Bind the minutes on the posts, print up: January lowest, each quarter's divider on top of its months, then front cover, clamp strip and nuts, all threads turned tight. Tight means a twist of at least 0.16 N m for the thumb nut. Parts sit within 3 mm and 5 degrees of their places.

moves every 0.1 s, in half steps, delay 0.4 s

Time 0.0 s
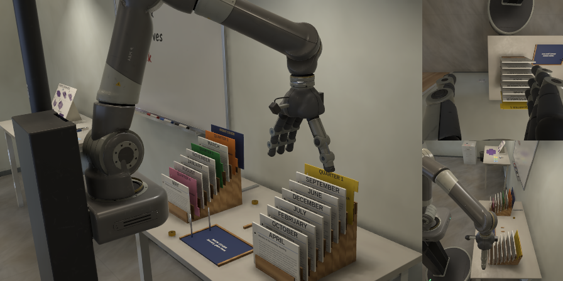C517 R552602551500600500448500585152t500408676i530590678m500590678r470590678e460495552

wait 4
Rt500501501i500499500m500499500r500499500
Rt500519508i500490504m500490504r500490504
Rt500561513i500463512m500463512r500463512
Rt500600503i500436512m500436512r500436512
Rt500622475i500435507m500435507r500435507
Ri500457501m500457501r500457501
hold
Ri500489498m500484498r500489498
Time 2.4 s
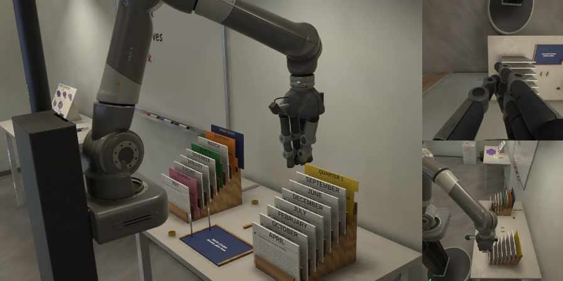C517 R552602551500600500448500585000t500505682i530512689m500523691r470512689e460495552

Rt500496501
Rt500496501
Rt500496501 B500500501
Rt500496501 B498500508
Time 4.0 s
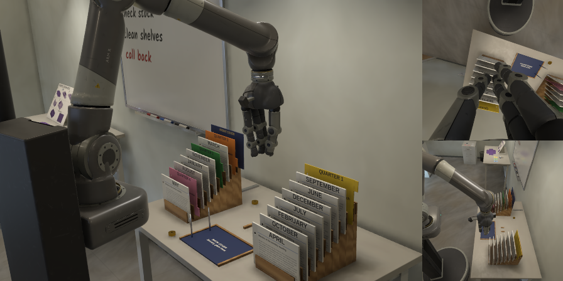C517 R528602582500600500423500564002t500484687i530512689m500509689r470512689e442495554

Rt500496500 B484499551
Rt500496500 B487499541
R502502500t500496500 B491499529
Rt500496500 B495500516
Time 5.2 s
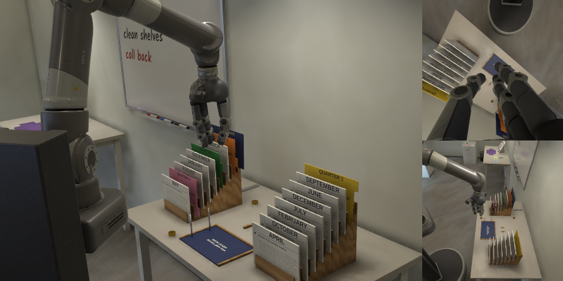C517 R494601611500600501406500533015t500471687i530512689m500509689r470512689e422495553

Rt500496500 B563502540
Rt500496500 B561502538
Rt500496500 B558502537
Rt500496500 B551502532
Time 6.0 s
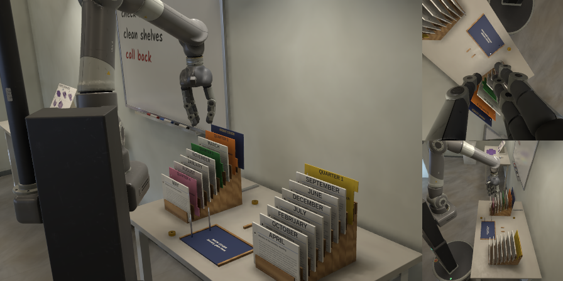C517 R482602675500600500401500512023t500463687i530512689m500509689r470512689e424495604

R501498494t500497500 B504500495
B505500483
B509500470
R503504504 B513500459
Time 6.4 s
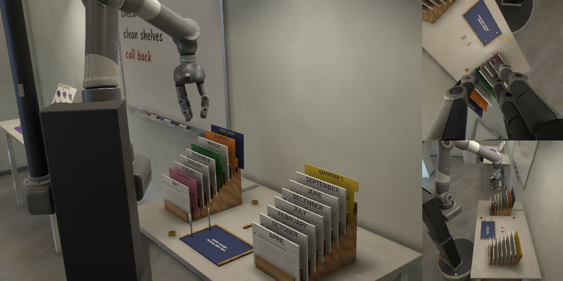C517 R475602695500600500400500505027t500459687i530512689m500509689r470512689e422495619

B517500449
B520499440
B522499432
R502500500 B524499428
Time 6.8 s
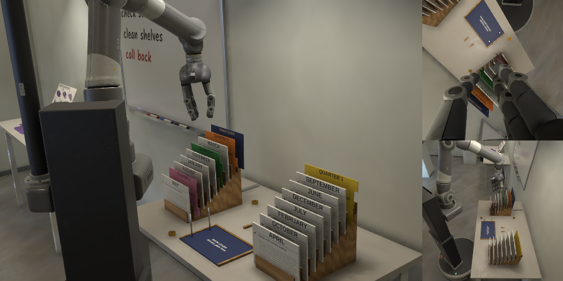C517 R480601693500600500400500510029t500457687i530512689m500509689r470512689e424495622

B525499426
B525498425
B524498427
B522499432
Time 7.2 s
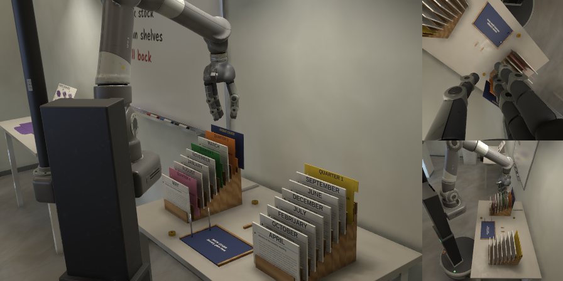C517 R505602688500600500405500530029t500457687i530512689m500509689r470512689e434495628

B520499439
B518499445
B515499456
B511499468
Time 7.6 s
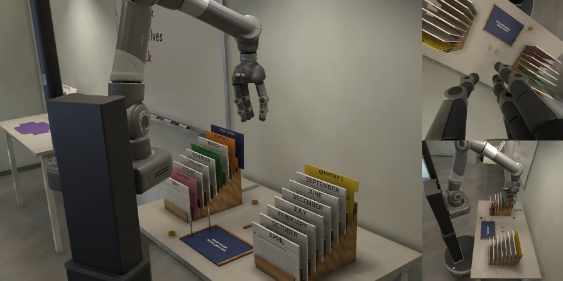C517 R530602676500600500414500551029t500457687i530512689m500509689r470512689e447495634

B507500480
R496498501
hold
hold
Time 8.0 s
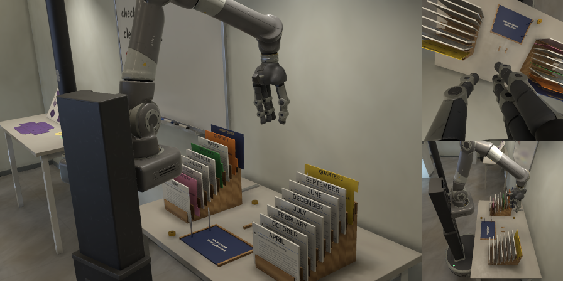C517 R545602665500600500423500564029t500457687i530512689m500509689r470512689e457495636

R500500500
hold
hold
hold
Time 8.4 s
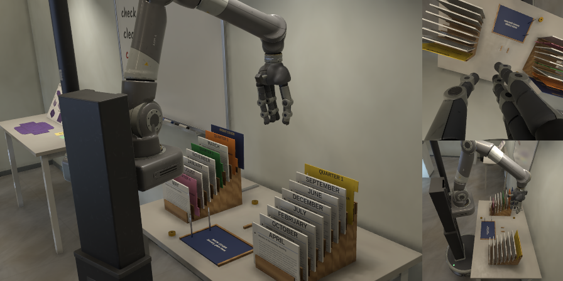C517 R547602663500600500424500565029t500457687i530512689m500509689r470512689e459495637

R483504504500506500500t500503499
R465510510502514502500
R442518515504524502500t500503499
R425524521504534502500t500504499
R410528525503540504500t500504499
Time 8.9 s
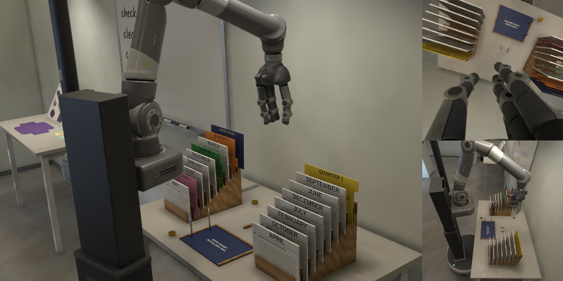C517 R547602663500600500424500565029t500457687i530512689m500509689r470512689e459495637

R402530530505544505500t500504499
R399532534508546503500t500504499
R401534536508548503500t500504499
R404534541507548505500t500504499
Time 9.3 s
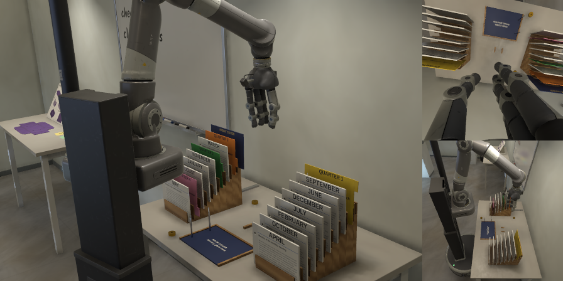C517 R535606666499600502437498578026t500460686i530512689m500509689r470512689e454493631

R406534545508548503500t500504499
R409536551508550501500t500504499
R413536554508550501500t500504499
R422534557508548501500t500503499
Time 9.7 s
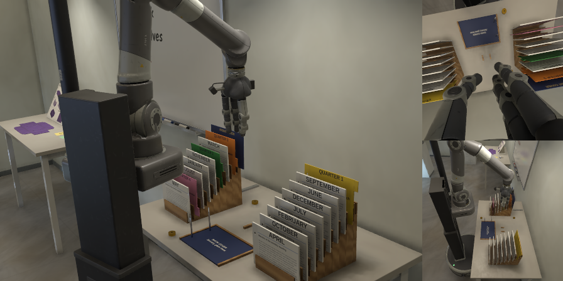C517 R513613674498600508468492594021t500465684i530512689m500509689r470512689e446491620

R432534558508546501500t500503499
R438532559508542501500t500503499
R446530560508540499500t500503499
R450530562506538499500t500503498
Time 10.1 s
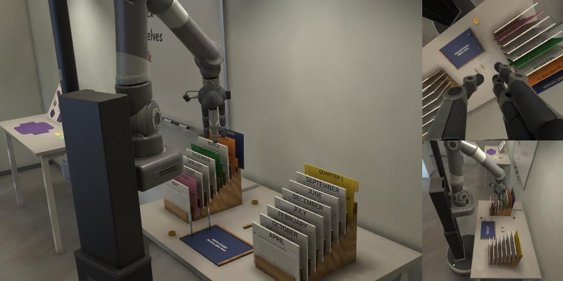C517 R495620684501599512500488599018t500468684i530512689m500509689r470512689e443491616

R455532569506538499500
R459532574506538497500t500502498
R464534582506538497500t500503498
R467536591506540497500t500504498
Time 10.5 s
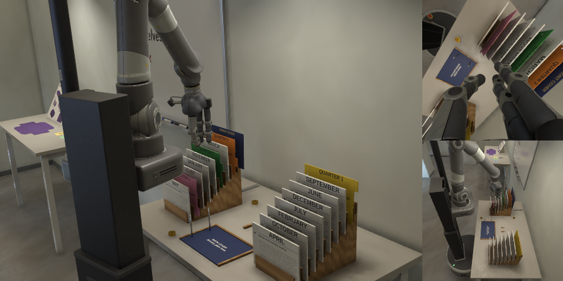C517 R479628698507598517537482591014t500472682i530512689m500509689r470512689e443491624

R473540591506538497500t500504498
R477540586507534495500t500504498
R484536567504528497500t500504498
R491532541502518498500t500504498
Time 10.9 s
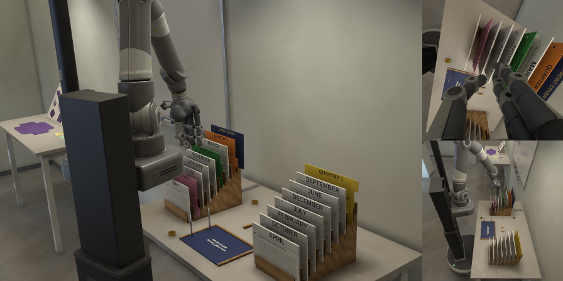C517 R470636715514597517561478576011t500475680i530512689m500509689r470512689e442494640

R498522518502508498500t500504498
R501508504t500504497
R500500500502500500500t500504497
hold
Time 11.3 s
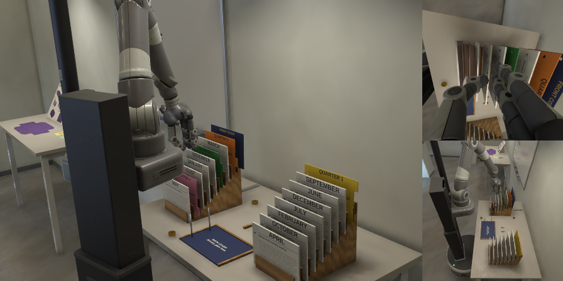C517 R464644733522596515577474558006t500480678i530512689m500509689r470512689e436502661

Rt500500499
Rt500498501
Rt500498501
hold
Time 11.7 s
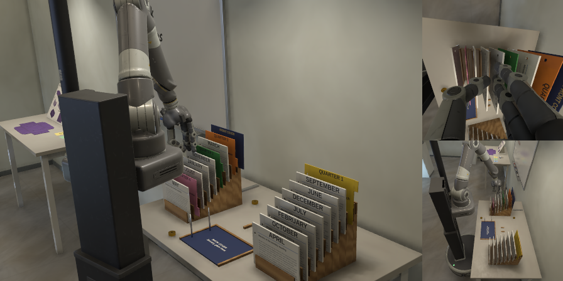C517 R464647736523596515579473554002t500484676i530512689m500509689r470512689e435504665

hold
R500510496
R501520492500498500500
R501526494
R502528498
R500528498
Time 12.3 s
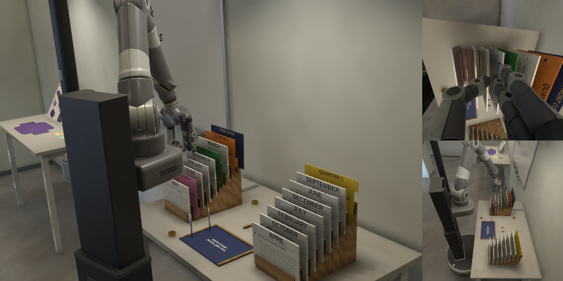C517 R464647736523596515579473554003t500483675i530512689m500509689r470512689e435504665

R500526498
R500526500
R500528500
R500526500
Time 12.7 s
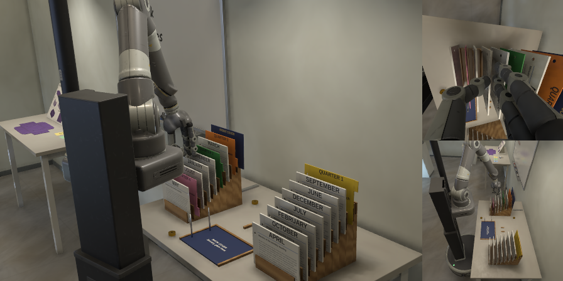C517 R464652735522596515579473555003t500483675i530512689m500509689r470512689e434506668

R498522498500502500500
R498512498
hold
hold
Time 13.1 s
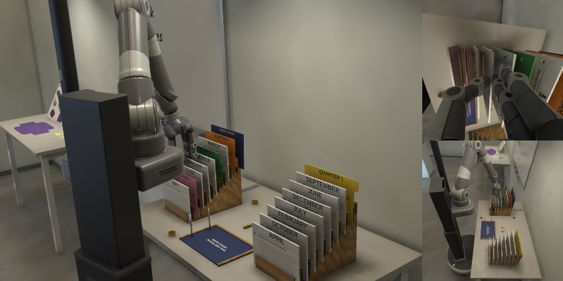C517 R464658735523596515579473555003t500483675i530512689m500509689r470512689e433509673

Rt500512496
hold
Rt500513495
Rt500514494
Rt500515493
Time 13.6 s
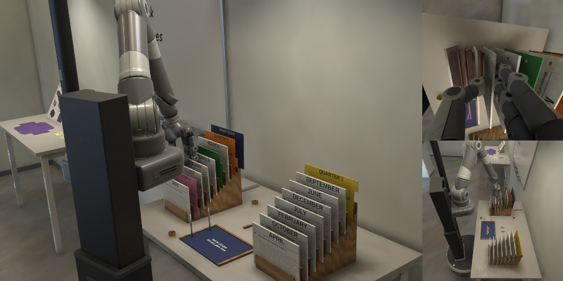C517 R464662735523596515579473554004t500483675i530512689m500511689r470512689e432511675

Rt500515493
Rt500515492
Rt500515492
hold
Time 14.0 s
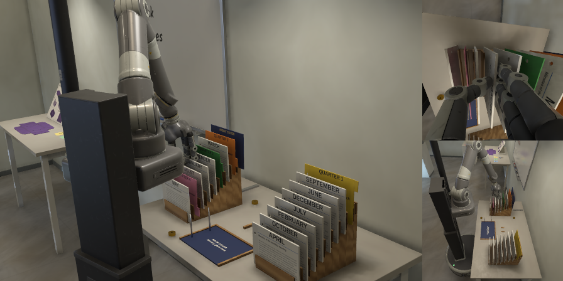C517 R464662734523596515579473554002t500490674i530512689m500514690r470512689e432511675

hold
hold
R498498498
R494492497
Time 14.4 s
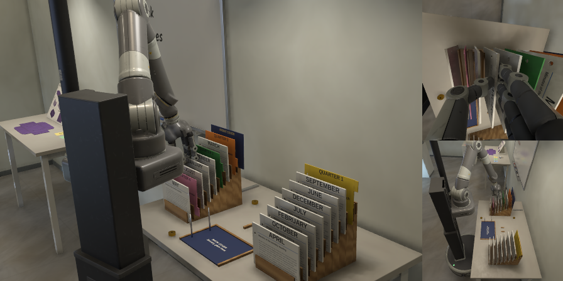C517 R464662734523596515579473554001t500493673i530513689m500517690r470513689e432511675

R496472498
R498450498
R500426498
R502408496
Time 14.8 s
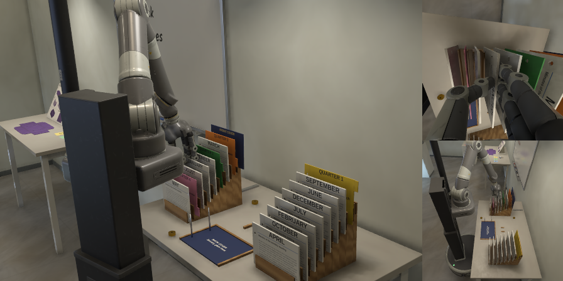C517 R464662734523596515579473554001t500493673i530514689m500518690r470514689e432511675

R509398489
R517398478
R527410461498500504500
R537430446493500509500
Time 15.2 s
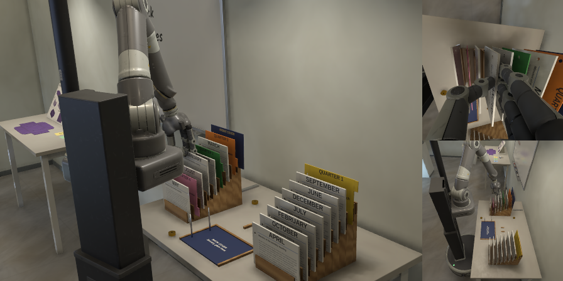C517 R463651734522596516579473554001t500494672i530514689m500518690r470514689e433505666

R544462435486500516500
R547492431481500522500
R547512431481500526500
R544522433480500528500
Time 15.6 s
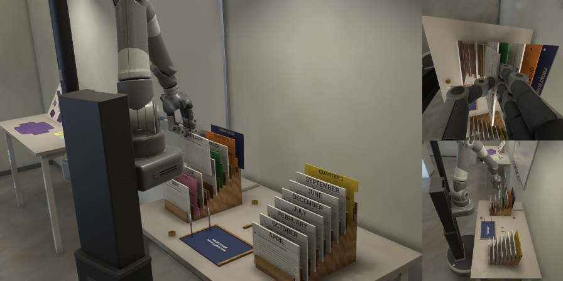C517 R466630729521596516580474555001t500494672i530514689m500518690r470515689e438496647

R542526435480500528500
R542528437480500528500
R540532438478500528500
R538534438479500526500
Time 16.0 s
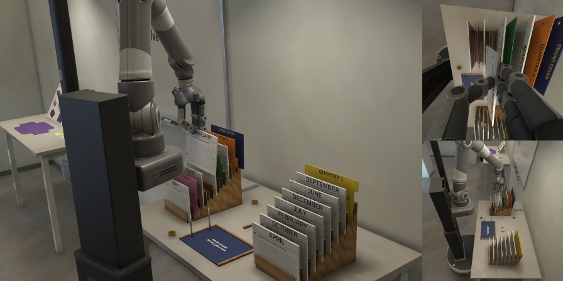C517 R476626713506600505582493557000t500494672i530515689m500518690r470515690e443494640

R538536440479500526500
R535536444480500528500
R531538447480500530500t500503499m500492499
R530540449478500528500t500504498
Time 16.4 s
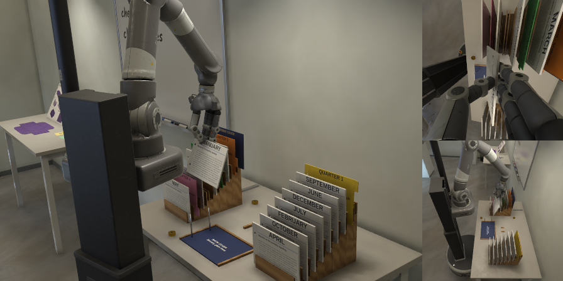C517 R484632699484598490581519556000t500494672i530515689m500518690r470515690e451497648

R526540453478500528500t500507496i500496499m500494499r500495499
R521540458478500530500t500509495
R521544462478500530500t500510495e568578555
R518546466478500528500t500511494m500495499r500494499
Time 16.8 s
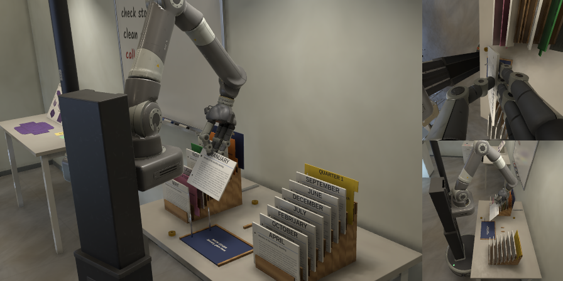C517 R491639687466591478575540552000t500494672i530515690m500518690r470516690e465505660

R512546469478500528500
R507546475480500530500
R504550480480500530500
R502554484478500530500
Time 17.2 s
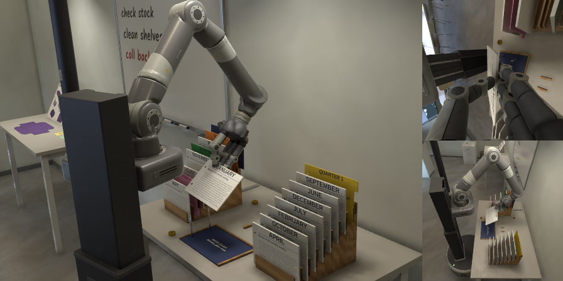C517 R496649676445574463561567542000t500494672i530514689m500516690r470517690e480521672

R500556484478500530500t500502499
R498560484480500528500t500503498
R500566486483500524500t500506496
R499566490485500520500t500509495i500496499
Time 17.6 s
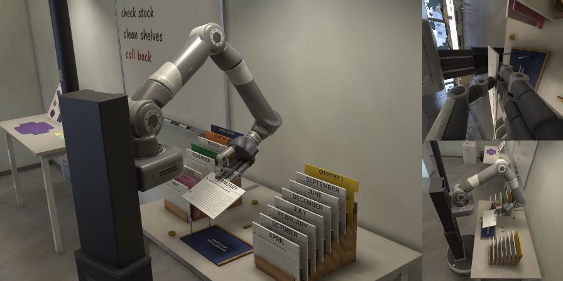C517 R498660670430553453544585531000t500494672i530515689m500516690r470517690e495541680

R499552492490500513500t500512494
R499534496t500514493
R500516498
R500504500500500500500
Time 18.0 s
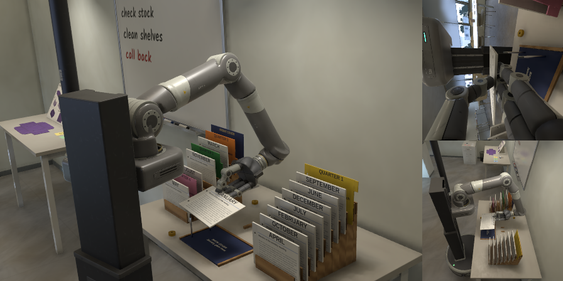C517 R498673667421530446524596517000t500492673i530514689m500515690r470516690e506567683

R500500500
hold
hold
hold
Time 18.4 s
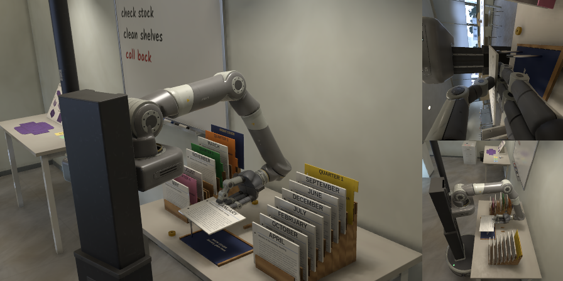C517 R497681665420522445518597513000t500494672i530515689m500516690r470517690e509580683

hold
R501506504496498501500
R501512506492496503500
R501516506490494503500
R501518506492496503500
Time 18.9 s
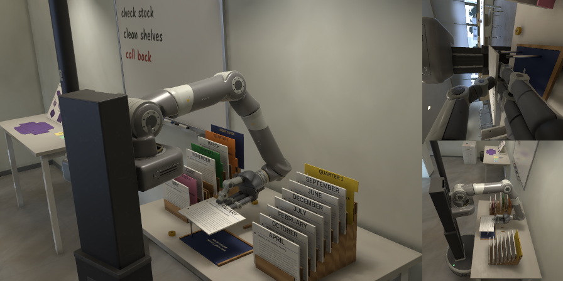C517 R497681665420522445518597513000t500494672i530515689m500516690r470517690e509580683

R500518504
R500514500
R502510500
R504508502
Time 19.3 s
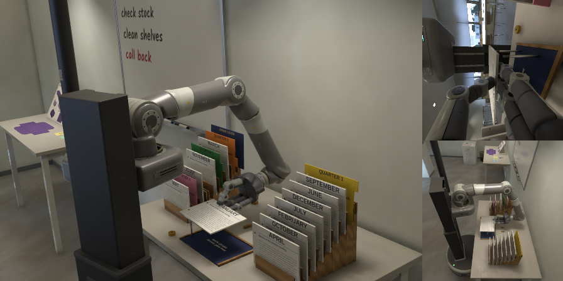C517 R498683667421519442517598509000t500494672i530515689m500516690r470517690e509585684

R502508502
R500506500
R498504498
hold
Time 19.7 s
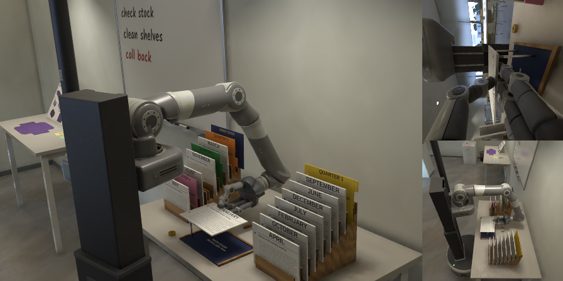C517 R498687667421517441516598507000t500494672i530515689m500516690r470517690e509590684

hold
hold
R500512500500500498500
R498526500500500496500
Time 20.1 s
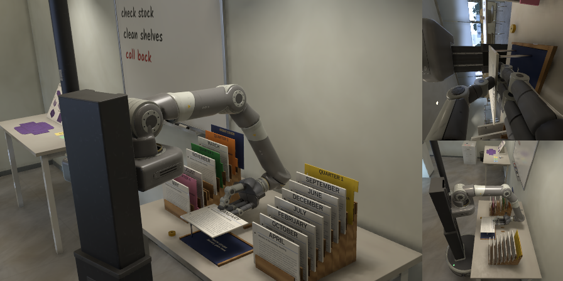C517 R498688667421517441516598507000t500494672i530515689m500516690r470517690e509591684

R498536498502498496500
R498540498503500494500
R498540500503500494500t500502499
R498540500505500495500t500503498
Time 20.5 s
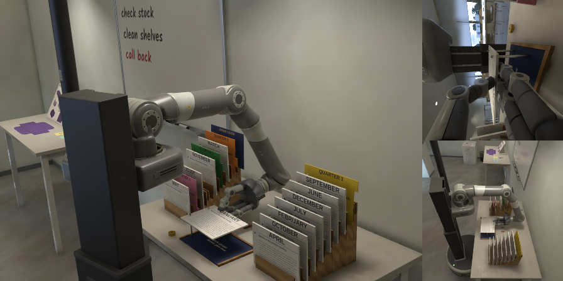C517 R498690667421518441517598508000t500494672i530515689m500516690r470517690e509592684

R498536500505500495500t500506496
R500528498503500494500t500508495
R500516498t500511494
Rt500513493
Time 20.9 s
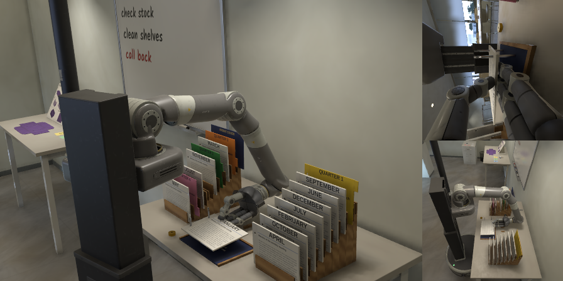C517 R498699667422522441520597510000t500493673i530514689m500516690r470517690e508598684

hold
hold
R516500498t500501500
R533500496
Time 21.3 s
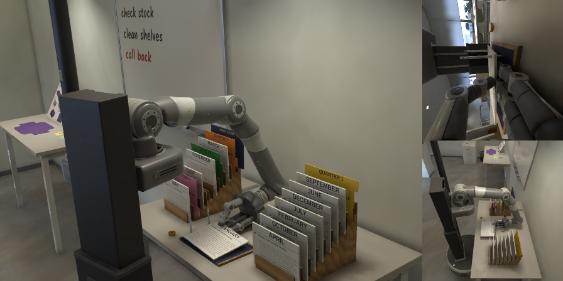C517 R498704667423526442523597512000t500493672i530512689m500515690r470517690e508601683

R543500493i500499500m500497499
R547500492t500504498m500499500r500495499
R545498491t500505497
R539496495500500498500t500503499m500501500
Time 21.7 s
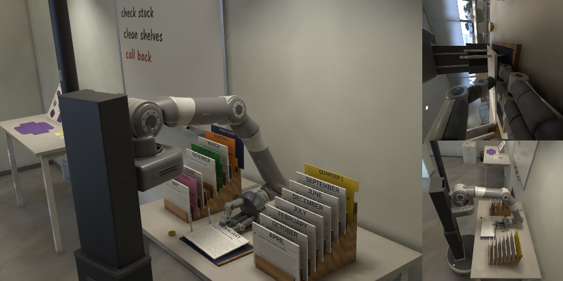C517 R499704667423526442523597512000t500493672i530512689m500515690r470517690e509601683

R531488496505500495500
R525474495507500491500t500501500r500499500
R517454490512498485500e500406516
R512438485515498480500
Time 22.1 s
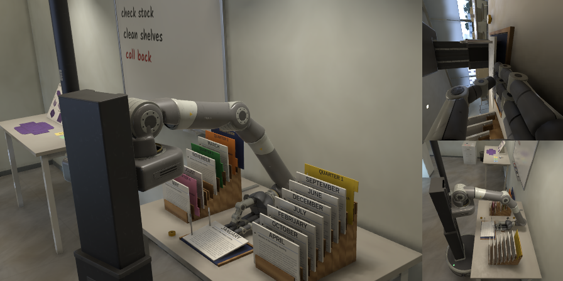C517 R510704665423526442524596512000t500494672i530512689m500513690r470512689e511606679

R513426479517500476500e484356514
R514422471519500474500
R514420469519500474500
R512420469519500476500
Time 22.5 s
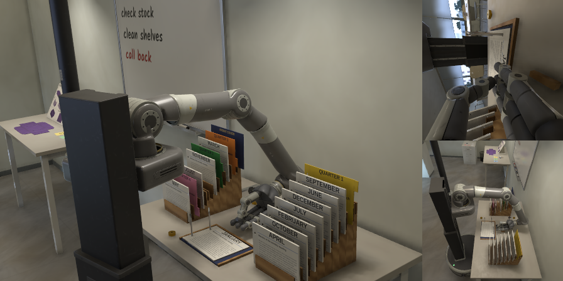C517 R514699664425534443530594517000t500495672i530512689m500513689r470511689e513595679

R512420467517500476500
R512420465517498476500
R512424465517498474500
R515428463519500474500
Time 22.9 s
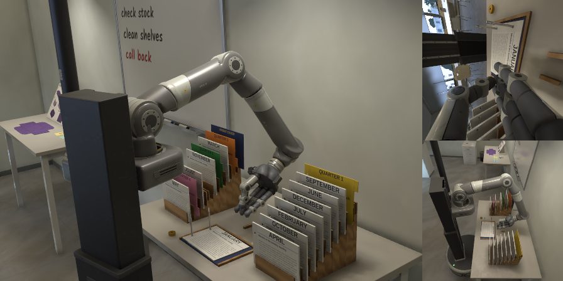C517 R518680658435558451549581531000t500495672i530511689m500513689r470511689e509563679

R517434460519500476500
R518440456519500474500
R518448456519500474500
R518456454519500474500
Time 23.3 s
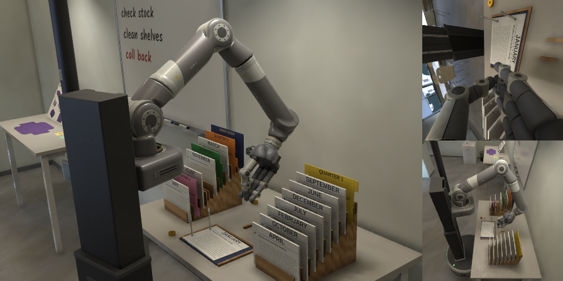C517 R521664650449576460564565542000t500495672i530511689m500513689r470511689e500535670

R520466452520500472500
R522474450520500472500
R523482446520500472500
R523490444520500472500
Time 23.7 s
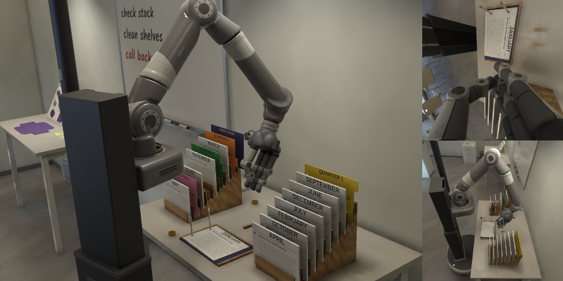C517 R525651641466590474575543551000t500495672i530511689m500513689r470511689e488514656

R525500445520498472500
R525508445519498474500
R525512445519500474500e496492447
R525512447519500474500e500496450
